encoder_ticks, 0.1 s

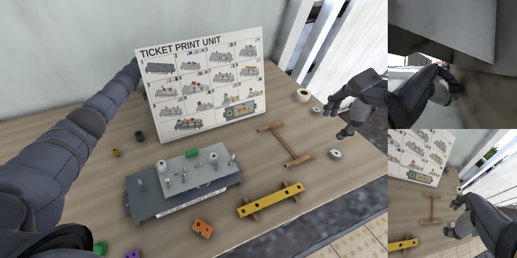R joints 86 58 -69 124 67 -83 53, 510 -200 1052, 0 0 -100, 98 18 0, 54, tips 15 12 124, 24 81 125, 6 81 125, -10 40 66, -21 39 59. L joints 58 29 -38 40 107 -59 -126, 763 250 877, 69 -20 -70, 7 98 -21, 22, tips 15 -28 124, 23 -63 125, 6 -66 125, -10 -40 60, -21 -40 54. Torso joints 671. Base. Head 18 50. Camera 136 24 1378, 60 20 -77, 31 -95 0
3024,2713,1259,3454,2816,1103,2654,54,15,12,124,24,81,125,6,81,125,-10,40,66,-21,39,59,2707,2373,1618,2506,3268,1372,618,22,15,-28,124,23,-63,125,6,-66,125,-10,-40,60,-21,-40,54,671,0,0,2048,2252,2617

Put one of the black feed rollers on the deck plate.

3026,2712,1259,3454,2817,1100,2654,54,15,12,124,24,81,125,6,81,125,-10,40,65,-21,39,60,2699,2423,1588,2570,3300,1379,649,7,17,-46,119,22,-53,122,6,-58,123,-10,-41,57,-21,-40,53,670,0,0,2048,2252,2617
